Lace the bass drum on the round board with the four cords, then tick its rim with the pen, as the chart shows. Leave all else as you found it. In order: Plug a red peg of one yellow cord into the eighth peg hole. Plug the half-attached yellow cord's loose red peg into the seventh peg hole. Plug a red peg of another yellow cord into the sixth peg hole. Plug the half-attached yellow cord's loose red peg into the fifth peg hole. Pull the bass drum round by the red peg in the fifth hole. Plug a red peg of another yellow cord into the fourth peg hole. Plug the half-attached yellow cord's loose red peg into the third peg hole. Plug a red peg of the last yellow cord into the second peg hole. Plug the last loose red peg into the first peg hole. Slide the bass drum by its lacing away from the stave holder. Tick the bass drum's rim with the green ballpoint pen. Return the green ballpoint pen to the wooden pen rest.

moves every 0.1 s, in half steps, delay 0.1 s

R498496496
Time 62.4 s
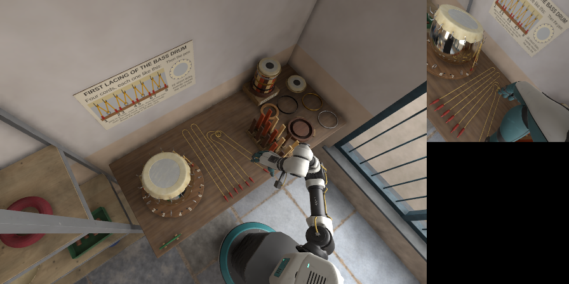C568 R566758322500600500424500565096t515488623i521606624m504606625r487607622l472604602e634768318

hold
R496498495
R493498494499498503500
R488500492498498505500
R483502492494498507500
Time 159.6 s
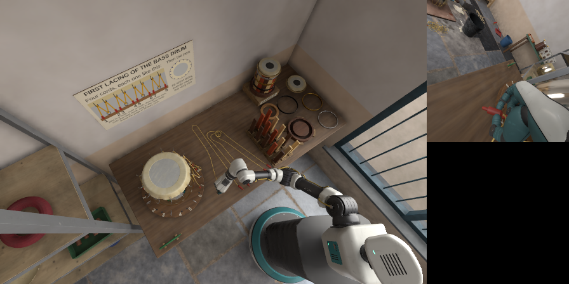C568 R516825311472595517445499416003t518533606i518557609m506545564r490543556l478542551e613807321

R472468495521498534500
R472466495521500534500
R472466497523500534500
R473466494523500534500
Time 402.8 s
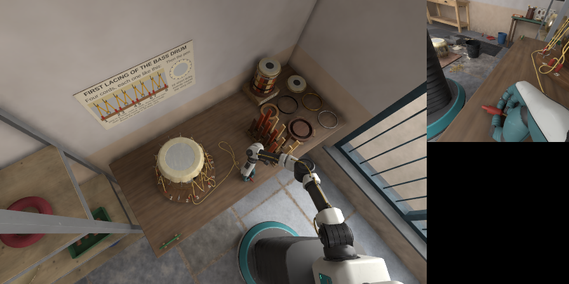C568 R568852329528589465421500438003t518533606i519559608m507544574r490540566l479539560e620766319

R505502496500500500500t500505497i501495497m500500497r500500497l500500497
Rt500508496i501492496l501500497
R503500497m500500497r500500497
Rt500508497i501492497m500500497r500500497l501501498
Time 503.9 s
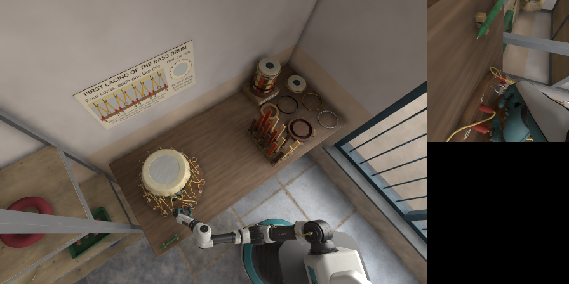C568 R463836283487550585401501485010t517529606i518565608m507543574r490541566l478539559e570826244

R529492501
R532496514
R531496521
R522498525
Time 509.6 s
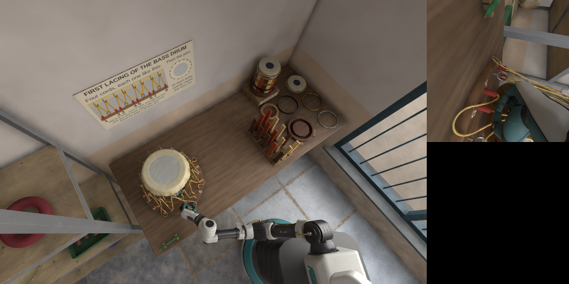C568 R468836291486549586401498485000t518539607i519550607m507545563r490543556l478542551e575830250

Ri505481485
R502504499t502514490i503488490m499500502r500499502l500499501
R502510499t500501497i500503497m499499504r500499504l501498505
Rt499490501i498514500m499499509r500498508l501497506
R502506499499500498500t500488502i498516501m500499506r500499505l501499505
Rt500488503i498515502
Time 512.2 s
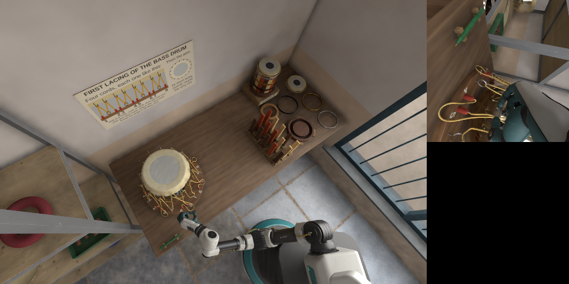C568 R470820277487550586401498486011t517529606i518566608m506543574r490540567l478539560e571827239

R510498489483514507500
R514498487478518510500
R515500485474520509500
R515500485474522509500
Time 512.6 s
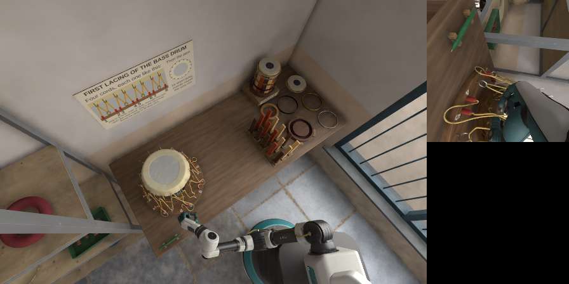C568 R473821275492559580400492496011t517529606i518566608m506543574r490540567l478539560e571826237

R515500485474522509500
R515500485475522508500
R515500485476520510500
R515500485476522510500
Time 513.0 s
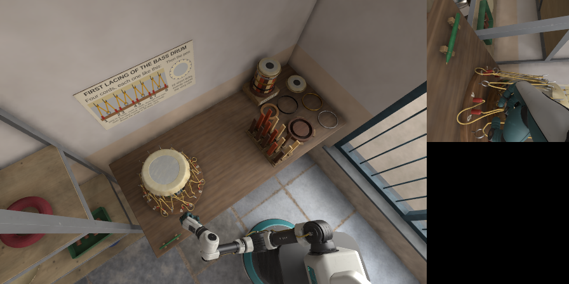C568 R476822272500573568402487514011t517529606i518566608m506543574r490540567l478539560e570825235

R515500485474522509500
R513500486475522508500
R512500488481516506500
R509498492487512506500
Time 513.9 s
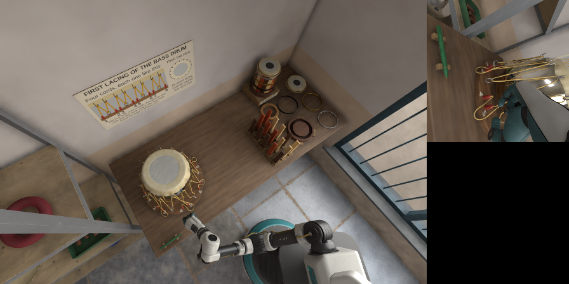C568 R479824267504586550408484535011t517529606i518566608m506543574r490540567l478539560e569824234

B503502499
B510506495
B520512490
B530518486
B537523483
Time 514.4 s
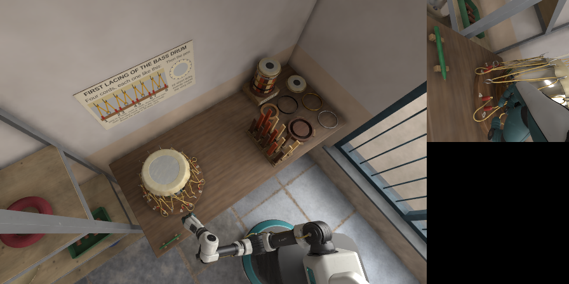C568 R476824267505586550408484537011t517529606i518566608m506543574r490540567l478539560e563823230

B541525482
B541525481
B536522483
B529518487
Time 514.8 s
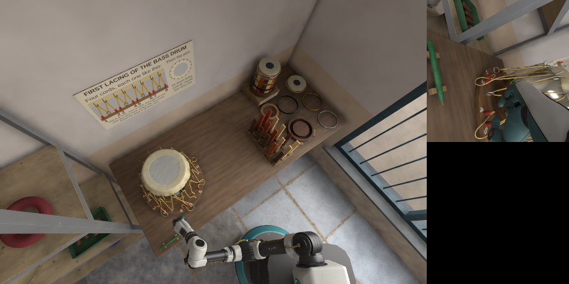C568 R463824263508586550410484541011t517529606i518566608m506543574r490540567l478539560e549824223

B520512491
hold
hold
hold
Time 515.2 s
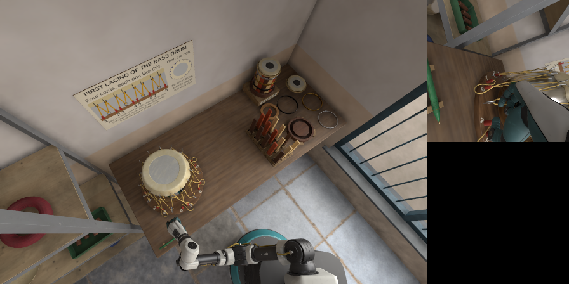C568 R458824262509586550411484543011t517529606i518566608m506543574r490540567l478539560e545824221

hold
hold
hold
hold
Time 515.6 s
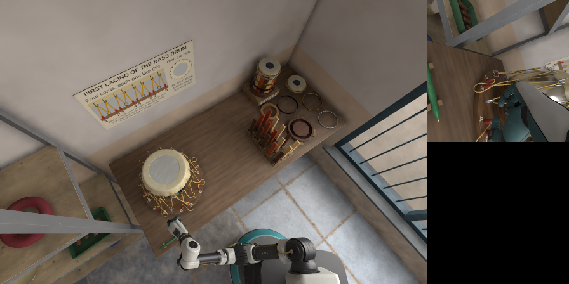C568 R459824262509586550411484543011t517529606i518566608m506543574r490540567l478539560e545824221

hold
hold
hold
hold
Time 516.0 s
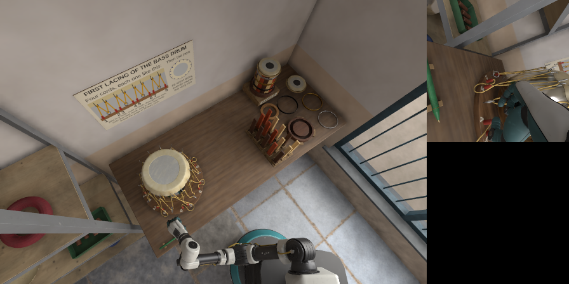C568 R459824262509586550411484543011t517529606i518566608m506543574r490540567l478539560e545824221

Rt500499501i500501502m500500501
Rt501493509i499509511m499500511r500500503l501499501
Rt501482516i500524517m498514534r499501525l502497513
Rt500470517i502532514m498537547r497527550l499509537
Rt500468509i504526506m499558538r495555550l494540546
Rt498479501i504513500m499551517r498563529l491566528
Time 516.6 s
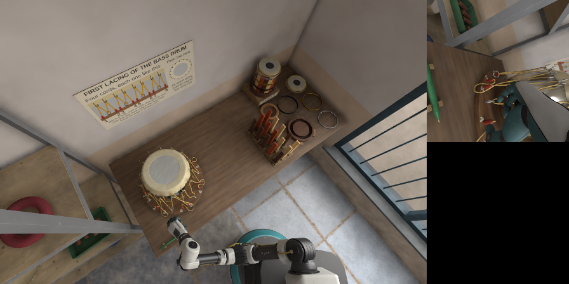C568 R459824262509586550411484543061t518505625i518595626m504565617r489550606l480539587e545824221

Rt497490498i502507499
Rt497496499m500511499r502518498l498530493
Rt498497499r501506499l500509495
hold
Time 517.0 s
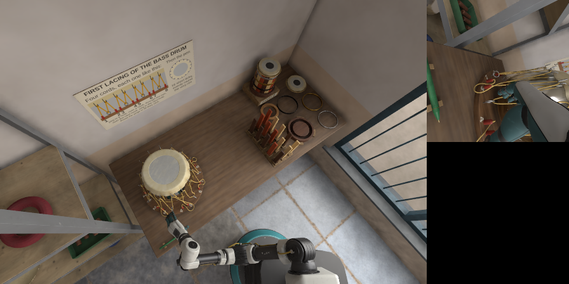C568 R459824262509586550411484543096t515489624i521605624m504606625r487605622l471602604e545824221

R503496497496502502500t500513501i500484501m500488500r500488500l501490505
R505498491493508503500t500516501i500483502m500488500r500489500l500489505
R508500488485514506500t500514501i500485501m500488500r500489499l500489504
R510502483478520510500t500511500i500488500m500488500r500489500l500489502
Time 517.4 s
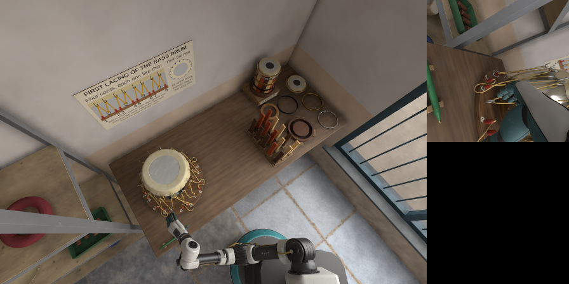C568 R459824262509588546413485547077t515501624i521591625m504596625r488596622l472593608e544823221

R511502480473524514500t500513500i500489500m500488500r500488500l500486501
R512502477473526514500t500512500i500489500m500488500r500488500l500487500
R512504477472528512500t500511500i500488500m500488500r500488500l500489500
R512502477472528512500t500509500i500493500m500488500r500488500l500496500
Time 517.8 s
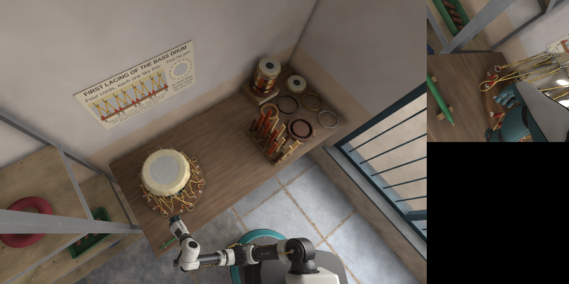C568 R461826257507596528424488563050t515515625i521577626m504582625r488582622l472577609e544823220

R512502477472526512500t500508500i500494500m500489500r500489500l500496500
R512502477472526512500t500503500i500497500m500495500r500495500
R511504480476524510500i500499500m500499500r500497500
R508502483482520508500t501506499i500496499m500498499
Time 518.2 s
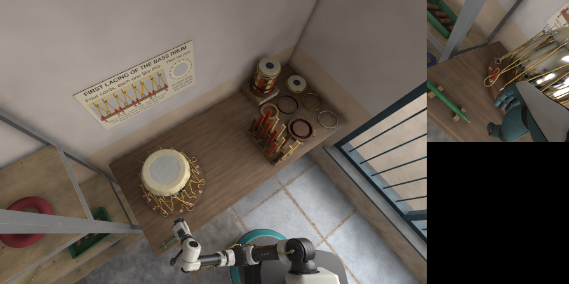C568 R463827252502600507438496578033t515523625i521570626m504570625r488570622l472572609e544823220

R506500489489512505500t500501500i500499500m500499500
R504496494494506502500t500507498i500496499m500497499
R503496497t500499500i500501500m500500501
hold
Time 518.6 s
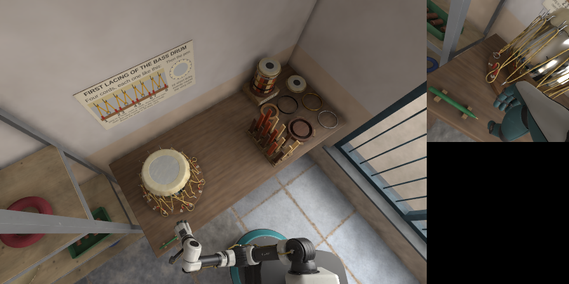C568 R464828250500600500444500583026t515527624i521567625m504568625r488569622l472571609e544823219

Rt500497501
R499498498
R492502492m500500499
R483506486
R470514476
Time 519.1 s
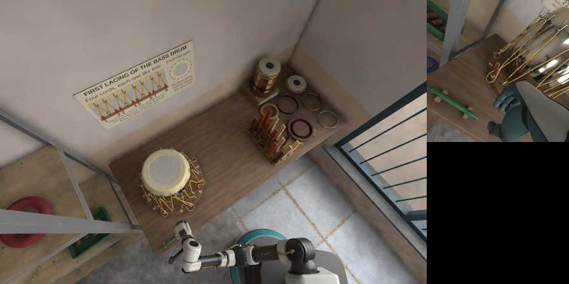C568 R462829249500600500444500583030t515524624i521569625m504569625r488569622l472571609e543822218

R458520468500500500500
R454522463
R454522463
R455522467
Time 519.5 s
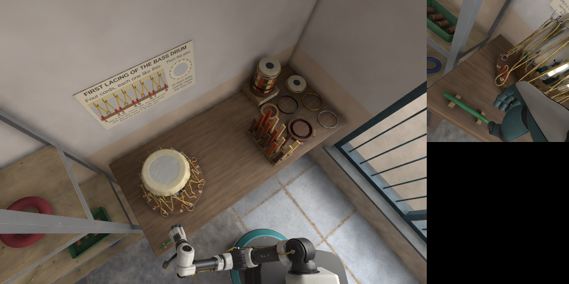C568 R454833243500600500444500583030t515524624i521569625m504569625r488569622l472571609e540818215

R458524468
R470524476
R483522486
R493522494
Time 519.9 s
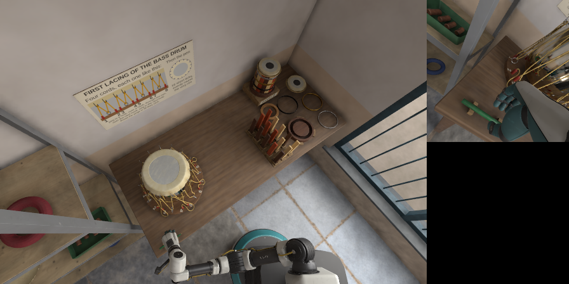C568 R446839238501600500444500583030t515524624i521569625m504569625r488569622l472571609e537814213

R498522496
R502522499500500500500
R502518499
R502512499
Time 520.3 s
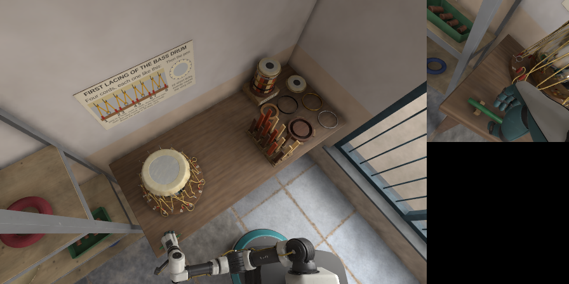C568 R445844237500600500444500583030t515524624i521569625m504569625r488569622l472571609e537815214

R504510498
R504506498
hold
hold
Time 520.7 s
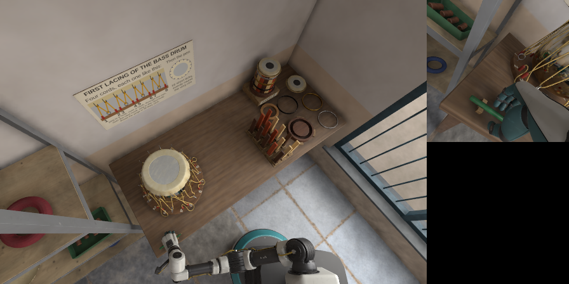C568 R445847237500600500444500583030t515524624i521569625m504569625r488569622l472571609e538815214

hold
Rt500505500i500497500m500496500r500495500l500495500
R500496500
Rt500505500i500496500m500496500r500495500l500495500
R502496499500502500500t500505500i500496500m500496500r500495500l501495500
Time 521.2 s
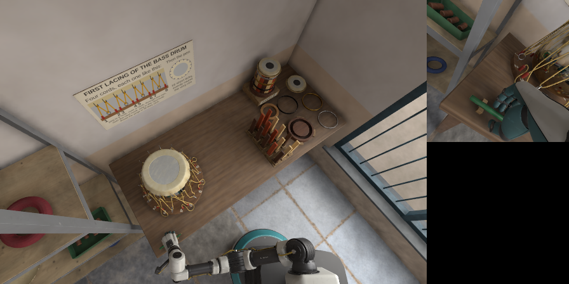C568 R445847237500600500444500583022t515529624i521566625m504565625r488565622l472567609e538815214

Rt500504500m500496500r500495500l501495500
R501496497t500504500i500496500m500496500r500495500l500495500
Rt500504500i500496500m500496500r500495500l500495500
Rt500504500i500496500m500496500r500495500l500495500
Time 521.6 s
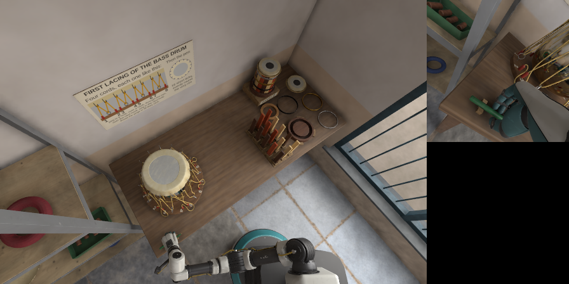C568 R445847237500600500445500584012t515534624i521561625m504561625r488559622l472560609e538815214

Rt500505500i500496500m500496500r500495500l500495500
Rt500505500i500496500m500495500r500499500l500495500
Rt500500499i500496500m500495500l500496500
Rt500506498i500499499m500499499r500497499l500499500
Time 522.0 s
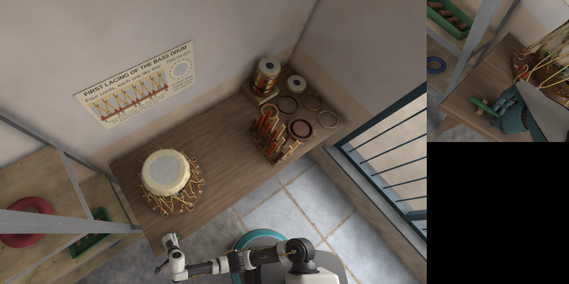C568 R445847237500600500445500583007t515535625i521558626m504557626r488557622l472554609e538815214

R504494498t501515495i500495498m500498498
R504492498t502524491i500492496m500496497r500496498
R504486498t502524490i499489496m500494497r501495498
R501480497t502522491
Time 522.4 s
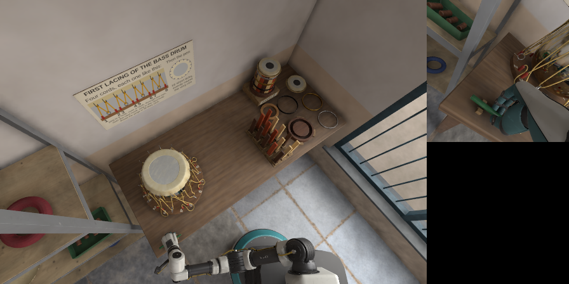C568 R445846237501600500445500583005t516538624i521558625m504558625r487556622l472555609e538815214

R501472497i499488496m501493497
R501468497i500487495
R502462499m501493497r500498499
R502460499
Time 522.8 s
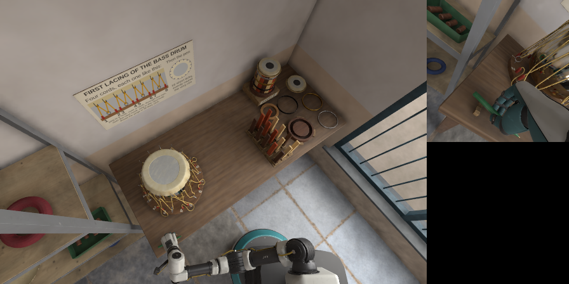C568 R445840237500600500445500583005t517539624i521559625m504557625r488554621l472555609e536813213

R502466499
R502476499
R502486499
Rt500521492r500499500
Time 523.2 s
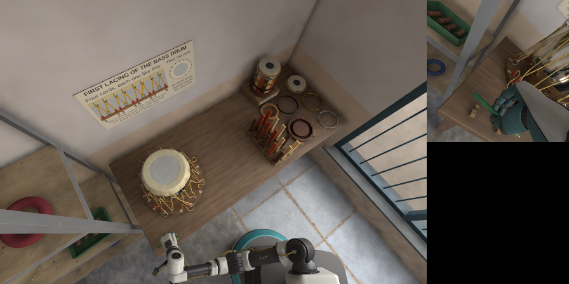C568 R445836237500600500445500583005t517539624i521559625m504557625r488554621l472555609e535812213

hold
hold
R495478509499504507500
R488458518497508512500
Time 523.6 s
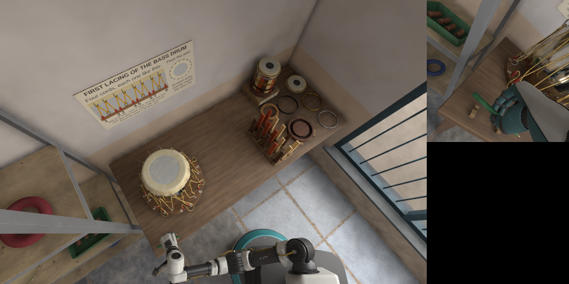C568 R445835238499600500446500584005t516539624i521559625m504557625r487554622l472555609e535812214

R479430533494512520500
R474414540491516524500
R471402543490518528500
R472398541491518530500
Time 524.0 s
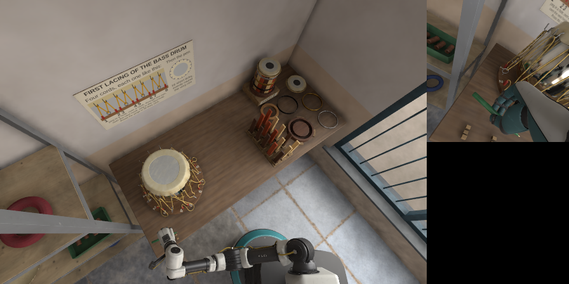C568 R438819246483598495455497589005t516539624i521559625m504557625r487554622l472555609e531807219

R476396534491518530500
R478394529490518533500t499520491i499486494m500493496
R480394530490518533500
R483400531490518533500
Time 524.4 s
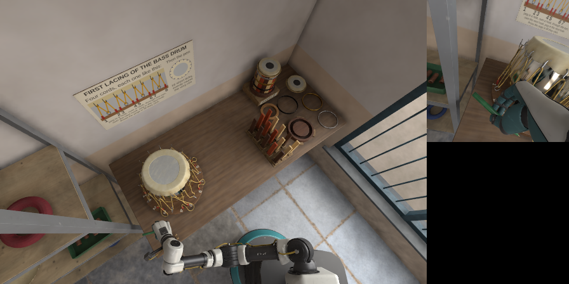C568 R432798252461592492468495594005t516538624i521558625m504557625r487554622l472555609e526800223

R486398534490518533500
R490402537490518533500
R493402540490516533500
R497404543491516534500
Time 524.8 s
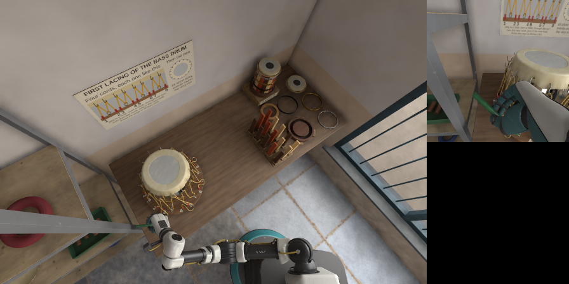C568 R429778260440580491481496598005t516538624i521558625m504557625r487554622l472555609e522794228

R499404544491516534500
R500404546489516535500
R503402547488514533500
R506404550490514533500
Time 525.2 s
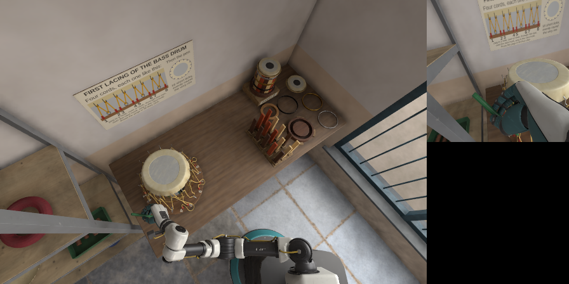C568 R427759270422562493492501600005t516538624i521558625m504557625r487554622l472555609e520787233

R509406555492514532500
R513414564492514532500
R517424575493514529500
R522438582494514527500
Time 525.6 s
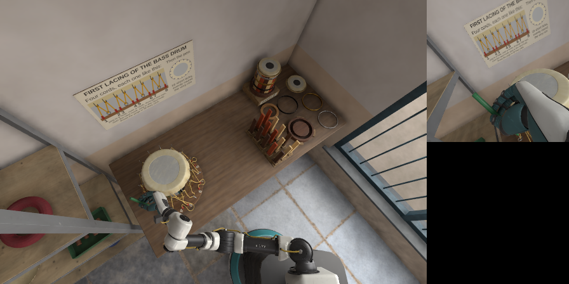C568 R429741284410544498501506600005t516538624i521558625m504557625r487554622l472555609e519781241

R526456591497514523500
R528470599497514519500
R529486603498514516500
R529496603499514513500
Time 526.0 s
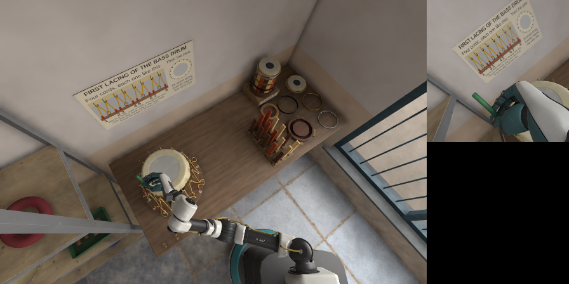C568 R433734304405531506510509599005t516538624i521558625m504557625r487554622l472555609e522780254

R531506602500514511500
R531508602500512511500
R533512601501512513500
R533514601501512513500
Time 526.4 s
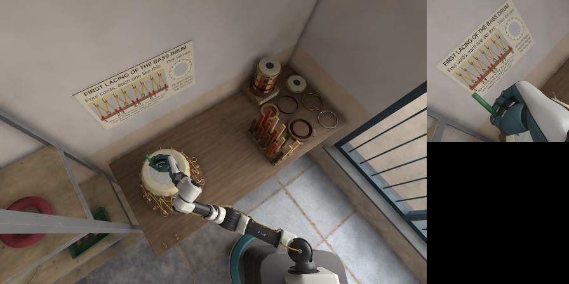C568 R439736326404523515517511598005t516538624i521558625m504557625r487554622l472555609e528782267

R535516600502512514500
R538516597502512514500
R532522580501510513500
R526524561500508511500
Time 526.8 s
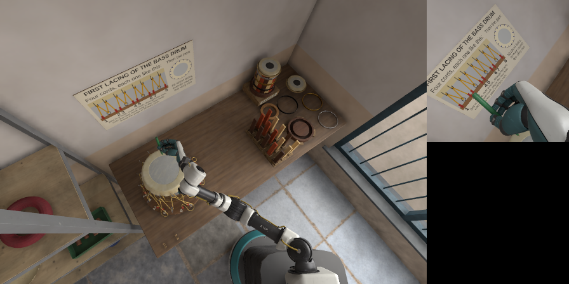C568 R445740347404514522524512596005t516538624i521558625m504557625r487554622l472555609e536785278

R515532530501504506500
R508536508
R503532497
R501522497t498521492r500499500
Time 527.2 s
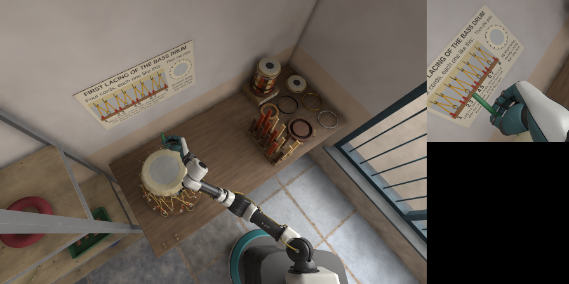C568 R447748351404511524525512596005t516538624i521558625m504557625r487554622l472555609e540790281

R501510497
hold
R503496497
hold
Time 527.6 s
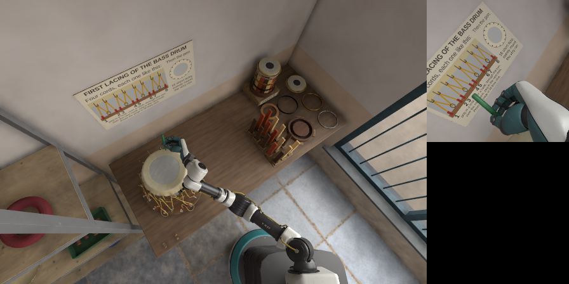C568 R447750351404511524525512596005t515538624i521558625m504557625r487555622l472555609e541791281

hold
hold
hold
R505496496
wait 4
R502498499
R502502499t500521491i499487495m501492496r501498499
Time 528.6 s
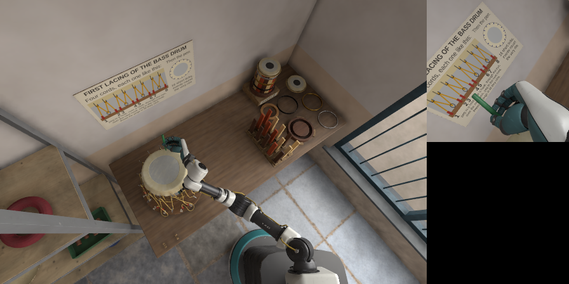C568 R447750351404511524525512596005t515538624i521558625m504557625r487555622l472555609e541791281

R502504499
R502502499
R504500498
R504500498
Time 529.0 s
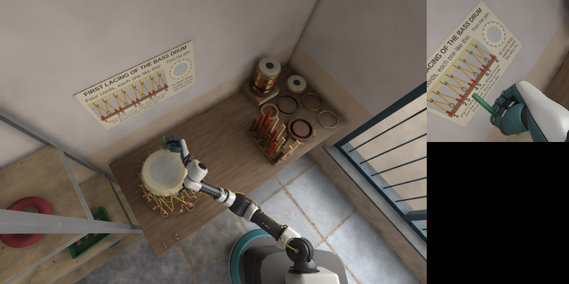C568 R447751351404511524525512596005t515538624i521558625m504557625r488555622l472555609e541792281

R504500498
R503500497
R503496497
hold
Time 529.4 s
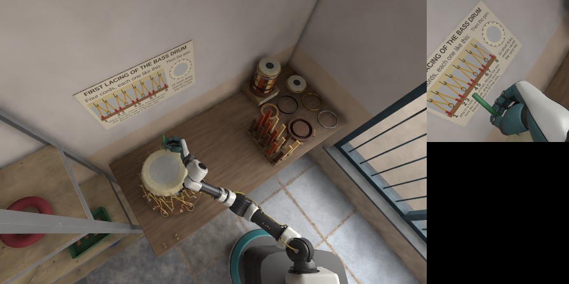C568 R447752351404511524525512596005t516538624i521558625m504557625r488555622l472555609e542792281

hold
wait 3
R501496497
R501496497499500498500
R502496504
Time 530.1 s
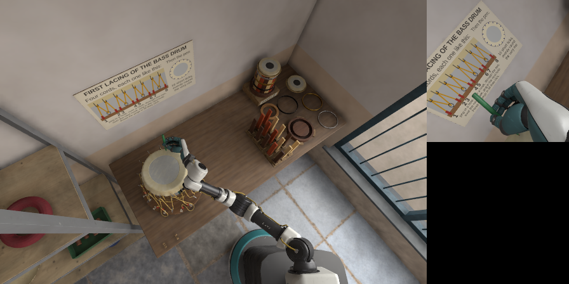C568 R447752351404511524525512596005t515538624i521558625m504557625r488555622l472555609e541792281

R504498509
R504496514r500499500
R503494512
R503482507
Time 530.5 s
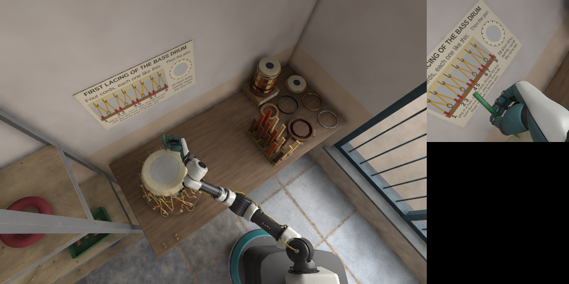C568 R447752353404512524525513596005t516538624i521558625m504557625r488554622l472555609e541790282

R499474498
R469478479
R440494463
R448508466
